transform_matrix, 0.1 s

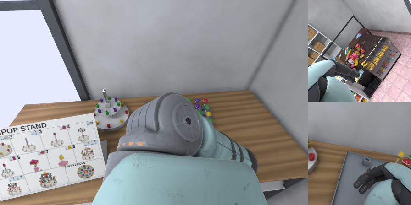R 85 -544 105, 42 -15 -90, -33 -94 0, 39, tips 13 13 104, 20 65 105, 6 65 105. L 414 293 607, 0 0 -100, -100 0 0, 81, tips 13 10 103, 18 -89 104, 3 -90 105. Base. Head -85 44. Camera -2 -82 719, 6 -72 -69, -100 -9 0
right matrix: 0.844 -0.334 0.419 0.085 -0.299 -0.943 -0.149 -0.544 0.445 0.001 -0.896 0.105; gripper: 0.039; thumb: 0.013 0.013 0.104; index: 0.020 0.065 0.105; middle: 0.006 0.065 0.105
left matrix: 0.001 -1.000 0.005 0.414 -1.000 -0.001 -0.002 0.293 0.002 -0.005 -1.000 0.607; gripper: 0.081; thumb: 0.013 0.010 0.103; index: 0.018 -0.089 0.104; middle: 0.003 -0.090 0.105
base: 0.000 0.000 0.000
head: -1.480 0.760

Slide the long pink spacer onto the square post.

right matrix: 0.830 -0.385 0.404 0.061 -0.346 -0.923 -0.170 -0.526 0.438 0.002 -0.899 0.090
left matrix: 0.001 -1.000 0.005 0.414 -1.000 -0.001 -0.002 0.294 0.002 -0.005 -1.000 0.606
